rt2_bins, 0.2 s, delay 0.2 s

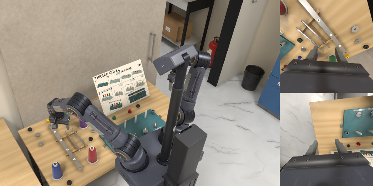R 351 -422 222, 0 0 -100, 0 100 0, 60. L 516 355 139, 13 -14 -98, 71 70 -1, 59. Base. Camera -654 777 1436, 58 -51 -64, -62 -78 7

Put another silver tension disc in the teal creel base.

0 128 128 128 128 128 128 115 144 160 117 126 125 128 117 128 128 128
